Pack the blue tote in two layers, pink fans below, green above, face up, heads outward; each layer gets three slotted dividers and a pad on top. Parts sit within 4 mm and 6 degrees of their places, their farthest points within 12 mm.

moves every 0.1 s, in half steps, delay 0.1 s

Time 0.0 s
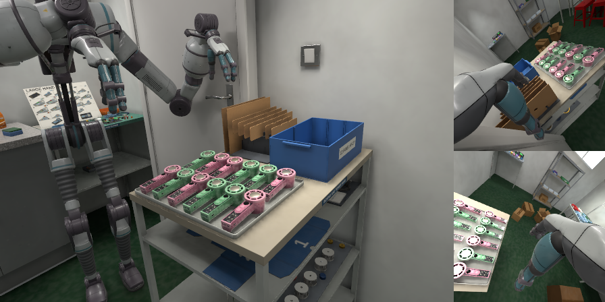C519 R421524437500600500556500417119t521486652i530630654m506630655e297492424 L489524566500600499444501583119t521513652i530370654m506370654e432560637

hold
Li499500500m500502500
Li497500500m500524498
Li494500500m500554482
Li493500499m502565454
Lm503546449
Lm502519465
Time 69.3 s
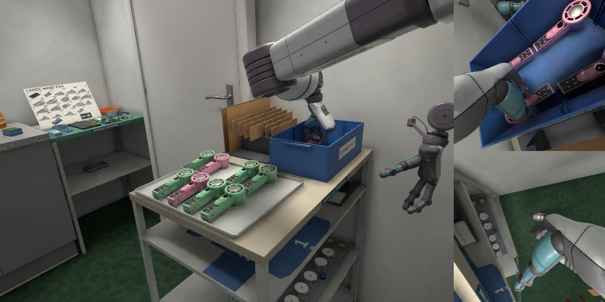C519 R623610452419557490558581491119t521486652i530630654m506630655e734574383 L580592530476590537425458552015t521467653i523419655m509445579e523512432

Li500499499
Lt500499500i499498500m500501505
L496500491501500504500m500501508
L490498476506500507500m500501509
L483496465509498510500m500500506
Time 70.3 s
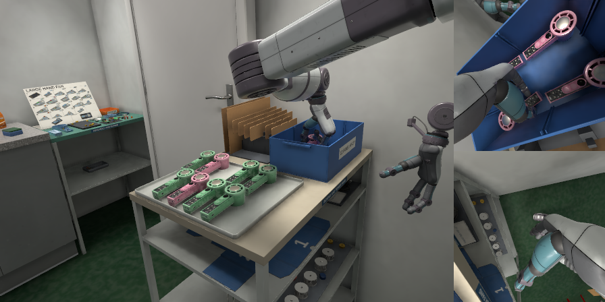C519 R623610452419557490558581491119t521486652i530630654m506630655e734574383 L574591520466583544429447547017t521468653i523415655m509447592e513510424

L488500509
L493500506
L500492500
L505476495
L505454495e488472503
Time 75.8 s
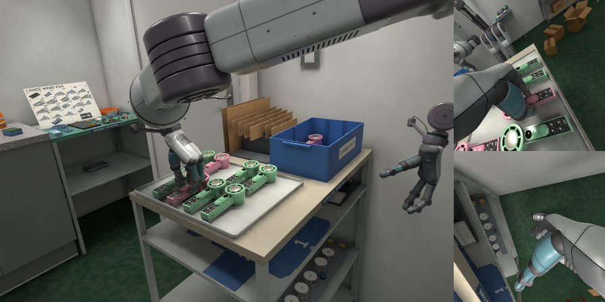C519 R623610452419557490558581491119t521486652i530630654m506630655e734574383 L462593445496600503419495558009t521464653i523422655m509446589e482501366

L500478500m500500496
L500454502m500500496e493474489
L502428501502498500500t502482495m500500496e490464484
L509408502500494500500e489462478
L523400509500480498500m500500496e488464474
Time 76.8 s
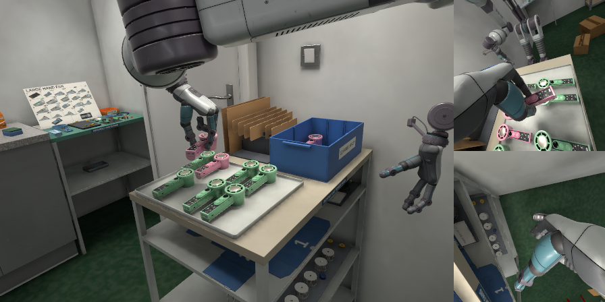C519 R623610452419557490558581491119t521486652i530630654m506630655e734574383 L477560452494600501402494520010t521463653i524422655m509444579e478489356

L574484534503436495500e498500457
L574490534503434497500
L576498533503434497500
L574498534504436499500
L574498534504436499500
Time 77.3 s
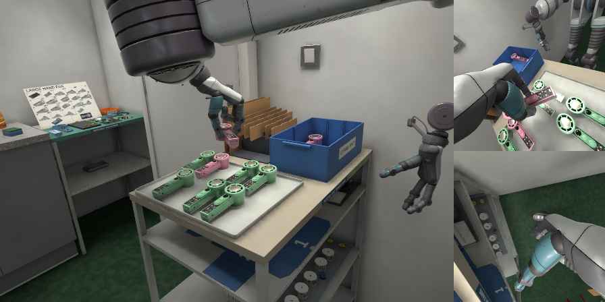C519 R623610452419557490558581491119t521486652i530630654m506630655e734574383 L496556460495600499408495461010t521463653i524422655m509444578e478489345

L574500534506436499500e501490469
L573500532506438499500
L569500529504440499500
L566504527502442500500
L563500530504444501500
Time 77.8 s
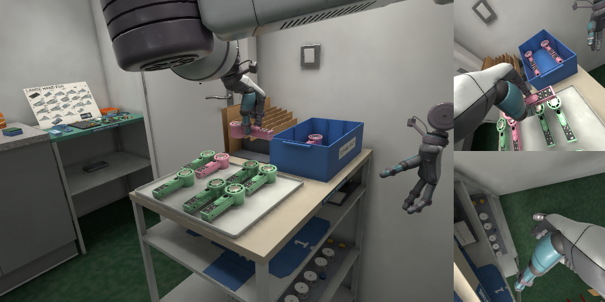C519 R623610452419557490558581491119t521486652i530630654m506630655e734574383 L516556468496600497444496417010t521463653i524422655m509444578e478487340

L563500530504446501500e501518520
L565500530504444501500t503482495
L567502529502442501500
L569498533503440503500
L574500536503438503500
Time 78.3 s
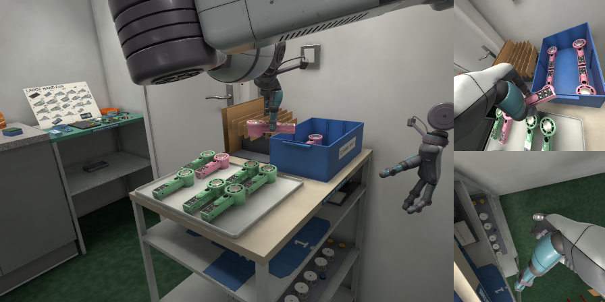C519 R623610452419557490558581491119t521486652i530630654m506630655e733574383 L533556476497600497493496400010t522463653i524422655m509444578e478492348

L575500538503436503500
L574502536503436503500
L576502535501436504500e542548632
L576504533501436504500e554546639
L572508534499438504500e563548635
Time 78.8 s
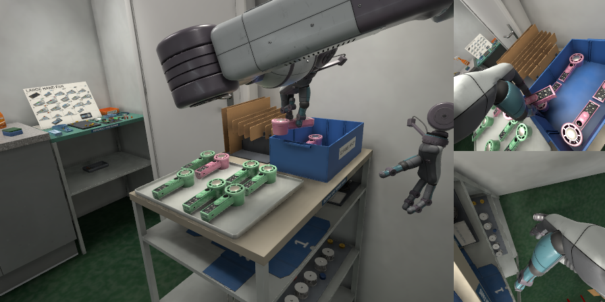C519 R623610452419557490558581491119t521486652i530630654m506630655e733574383 L553556485499600497550498413010t522463653i524422655m509444578e485504375

L565514530499446504500e568548620
L551518523499460504500e558540587
L534522513499472502500e544530555
L516514506
L504504501500496502500
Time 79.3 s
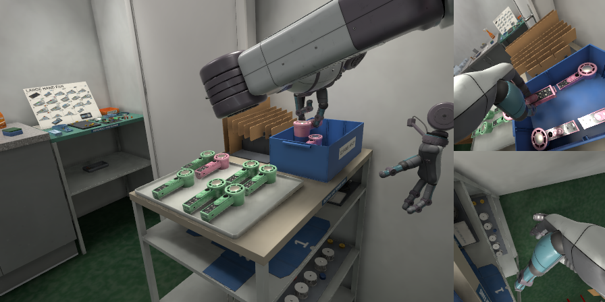C519 R623610452419557490558581491119t521486652i530630654m506630655e733574383 L566561491499600496579498439010t522463653i524422655m509444578e499515401

hold
hold
hold
L500520498496500501500
L499540496
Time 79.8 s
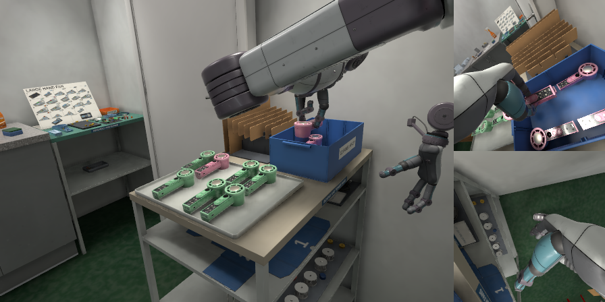C519 R623610452419557490558581491119t521486652i530630654m506630655e734574383 L566561491498600496580499439010t522463653i524422655m509444578e500516402

L499564496499500502500
L498576499e507528488
L500588498e509530486
L498586499500500500500e509530486
L500572498e509528487
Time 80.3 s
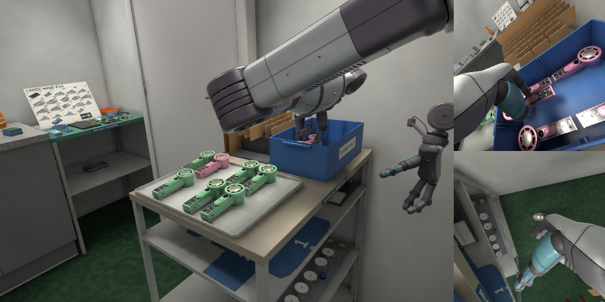C519 R623610452419557490558581491119t521486652i530630654m506630655e734574383 L565581490497600494580499439010t522463653i524422655m509444578e502523399

L500554500e508522490
L500536500e506514492
L500524498e503508495
hold
L500502500
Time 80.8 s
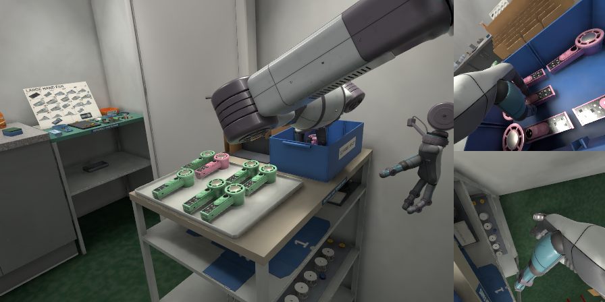C519 R623610452419557490558581491119t521486652i530630654m506630655e733574383 L565593490497600494580499439010t522463653i524422655m509444578e504528397

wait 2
L500502500t502486497i502513496
Lt501495499i501505499
Lt500501500i500499500
hold
Lt500501500
Lt500501500i500499500
Lt500503500i499497500
Lt500505500i499494500m500501504
Lt500503500i499496500m500502509
